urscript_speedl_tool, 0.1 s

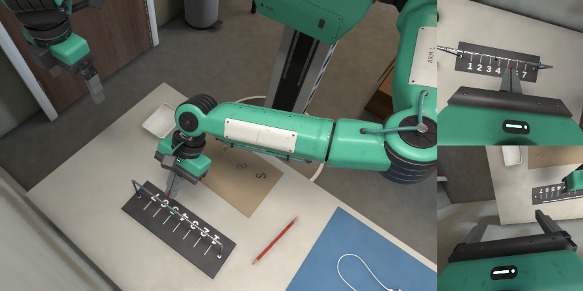R -259 493 443, 0 100 0, 83 0 -56, 110. L -72 688 299, -27 87 -40, -82 1 57, 1. Camera 798, 4 85 53, 100 -5 0

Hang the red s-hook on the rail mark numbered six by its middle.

speedl(in_tool([0.000, -0.001, 0.000, 0.00, 0.00, 0.00]), a=5) # right
rq_move(0) # right
speedl(in_tool([0.003, 0.085, 0.006, 0.00, 0.00, 0.00]), a=5) # left
rq_move(255) # left
